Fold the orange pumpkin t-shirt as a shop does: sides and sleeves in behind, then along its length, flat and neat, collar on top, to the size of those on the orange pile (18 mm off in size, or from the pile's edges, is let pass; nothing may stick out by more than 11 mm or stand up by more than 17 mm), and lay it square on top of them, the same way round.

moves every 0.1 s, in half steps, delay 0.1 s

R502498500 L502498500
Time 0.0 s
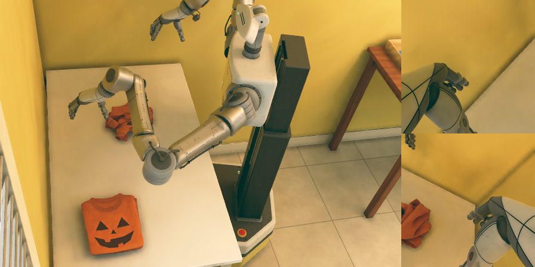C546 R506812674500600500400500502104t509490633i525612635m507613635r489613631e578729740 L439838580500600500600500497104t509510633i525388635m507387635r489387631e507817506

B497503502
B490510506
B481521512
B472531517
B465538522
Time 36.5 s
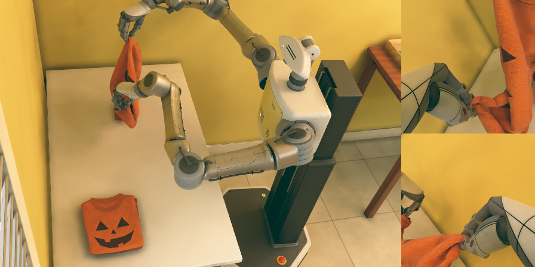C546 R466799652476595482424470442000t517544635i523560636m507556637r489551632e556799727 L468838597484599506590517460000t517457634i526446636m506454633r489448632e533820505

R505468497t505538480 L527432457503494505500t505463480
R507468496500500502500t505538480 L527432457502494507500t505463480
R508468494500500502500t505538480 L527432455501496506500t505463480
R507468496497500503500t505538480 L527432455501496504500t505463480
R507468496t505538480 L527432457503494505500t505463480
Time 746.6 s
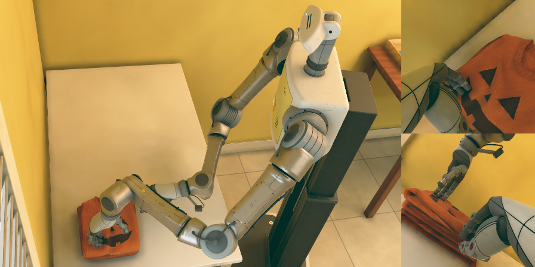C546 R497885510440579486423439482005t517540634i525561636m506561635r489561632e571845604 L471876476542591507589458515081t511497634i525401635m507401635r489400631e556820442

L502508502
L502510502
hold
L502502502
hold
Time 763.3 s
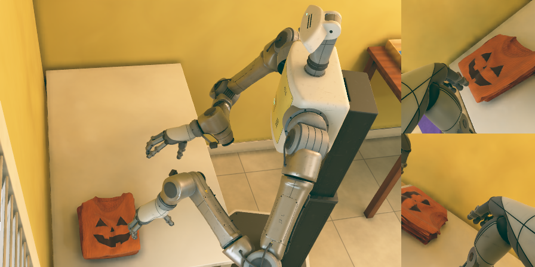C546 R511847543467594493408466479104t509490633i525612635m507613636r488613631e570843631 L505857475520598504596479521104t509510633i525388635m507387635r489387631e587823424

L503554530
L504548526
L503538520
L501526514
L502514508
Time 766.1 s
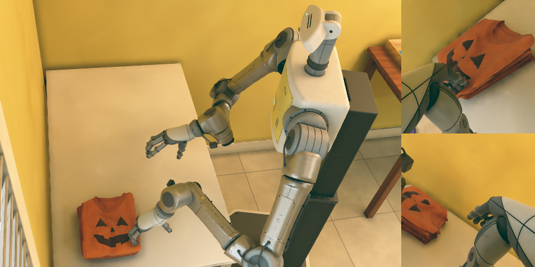C546 R511847543467594493408466479104t509490633i525612635m507613636r488613631e570843631 L505879482520598505595479522104t509510633i525388635m507387635r489387631e591833433

L504472501e490490492
L502458502e485484489
L502448502
L502442502
L500442502
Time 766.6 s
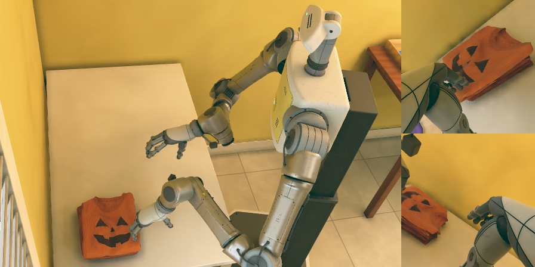C546 R511847543467594493408466479104t509490633i525612635m507613636r488613631e570843631 L505870482520598505595479522104t509510633i525388635m507387635r489387631e589830431

L500444500
L499444494498500500500
L498444490498500502500
L495444489
L493448487
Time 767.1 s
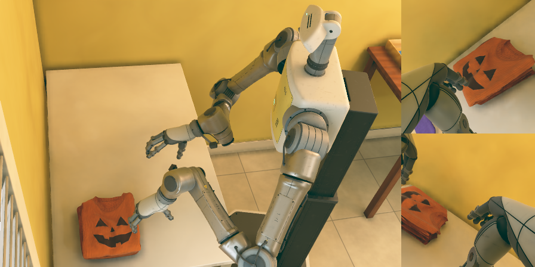C546 R511847543467594493408466479104t509490633i525612635m507613636r488613631e570843631 L504856480519598504596481522104t509510633i525388635m507387635r489387631e585826428

L493454485
L495464489
L498474492
L500486498
hold
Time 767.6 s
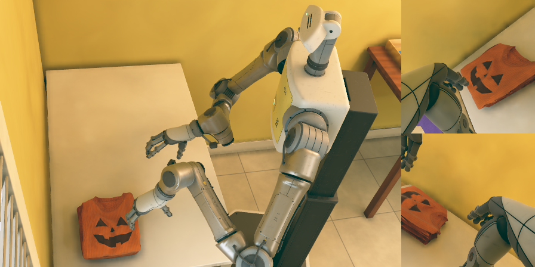C546 R511847543467594493408466479104t509490633i525612635m507613636r488613631e570843631 L503847477519598504596480522104t509510633i525388635m507387635r489387631e581822425

hold
L502498502
L504496499
L508488490500500502500
L511478477
L518468461498500502500
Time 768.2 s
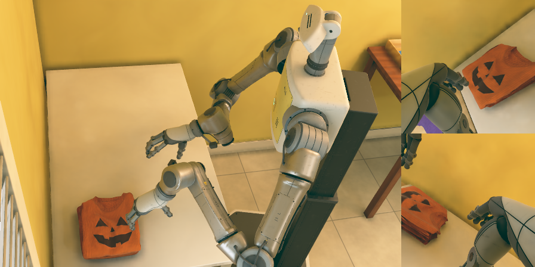C546 R511847543467594493408466479104t509490633i525612635m507613636r488613631e570843631 L503845475518598505596481522104t509510633i525388635m507387635r489387631e582821425

L522460452e528464459
L521458450498502502500e530462460
L520462454
L517470465
L511478477
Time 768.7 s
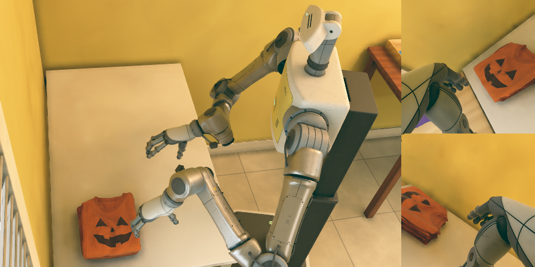C546 R511847543467594493408466479104t509490633i525612635m507613636r488613631e570843631 L508836463517599504596483521104t509510633i525388635m507387635r489387631e589813416

L506488488
L503494497
hold
hold
hold
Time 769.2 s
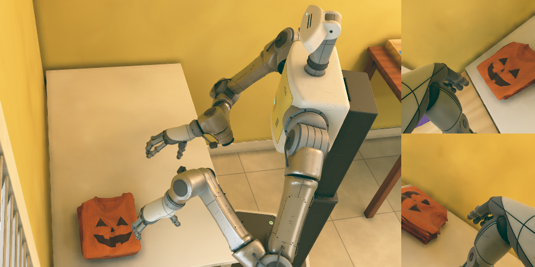C546 R511847543467594493408466479104t509490633i525612635m507613636r488613631e570843631 L509834460517599504596483521104t509510633i525388635m507387635r489387631e591811414

hold
hold
hold
hold
hold
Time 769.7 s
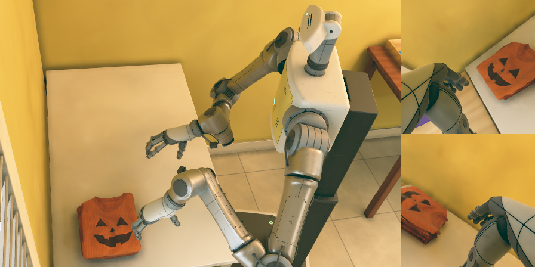C546 R511847543467594493408466479104t509490633i525612635m507613636r488613631e570843631 L509834460517598504596483521104t509510633i525388635m507387635r489387631e591811414

done
